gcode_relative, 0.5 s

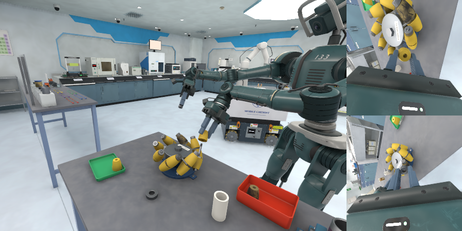R 679 -62 224, 32 64 -70, 7 -75 -65, 20. L 595 122 148, 49 31 -81, -78 -25 -57, 32. Base. Camera 769 741 424, -6 -95 -31, -100 5 3

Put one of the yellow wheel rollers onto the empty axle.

T1 G91 G1 X0.0 Y0.0 Z0.0 A0.0 B0.0 C0.0 S9.1
T2 G91 G1 X3.2 Y6.3 Z-6.4 A0.0 B0.0 C-0.5 S22.6
